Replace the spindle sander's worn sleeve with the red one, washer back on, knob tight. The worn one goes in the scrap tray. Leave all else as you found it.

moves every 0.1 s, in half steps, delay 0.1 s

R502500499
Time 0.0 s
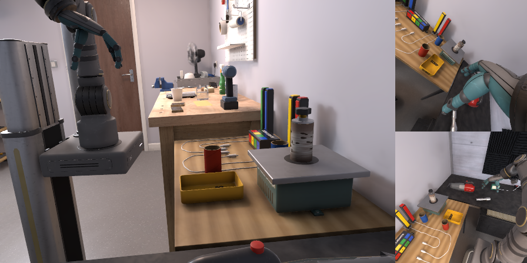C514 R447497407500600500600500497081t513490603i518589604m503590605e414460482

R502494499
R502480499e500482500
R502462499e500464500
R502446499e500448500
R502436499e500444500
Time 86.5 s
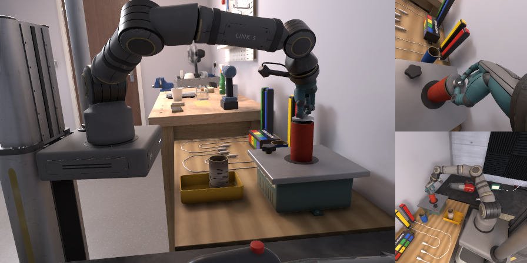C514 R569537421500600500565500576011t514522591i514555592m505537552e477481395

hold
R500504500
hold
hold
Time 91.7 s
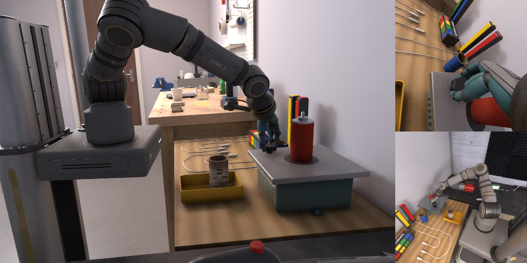C514 R550558438500600500566500576031t513519604i518562605m503563605e469477392

Rt501509498i500493499m500495499
R502498499t500511498i500493499m500494499
R502484499500496500500t500512498i499492499
R501466497500494500500t501514497i499491498m500494499
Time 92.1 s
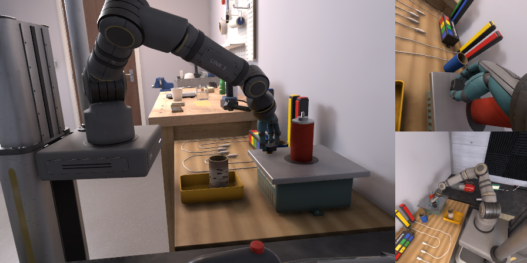C514 R550558438500600500565500576030t513519604i518560605m503562605e469477392

R503434497500488500500t501516496i499490498m500493498e484494495
R506404494500484500500
R514380487500480500500
R523370480500478500500
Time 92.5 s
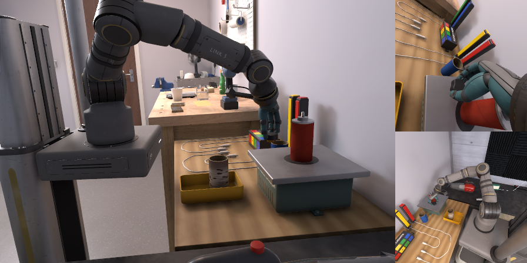C514 R551545437500600500559500581029t513519604i517560605m503562605e467475392

R539372466500476500500
R554382454500476500500
R569412443500478500500
R575446436500480500500
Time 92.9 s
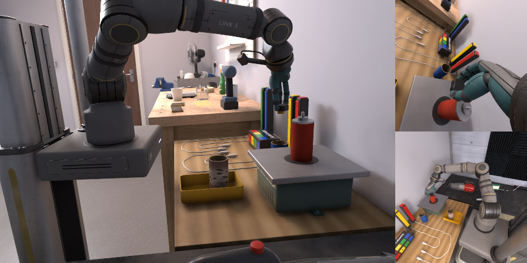C514 R559525430500600500548500588029t513519604i517560605m503562605e472476394

R565488444501484502500
R547516459500488500500
R526522476500492500500
R513514487
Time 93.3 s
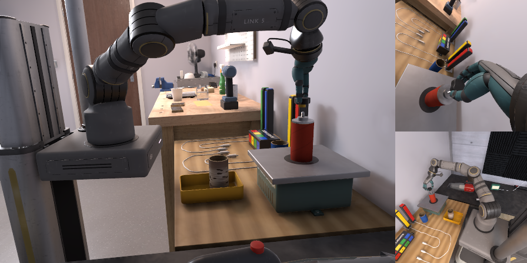C514 R568525422500600501540500591029t513519604i517560605m503562605e482483398

hold
hold
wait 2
R496500501
R492502501
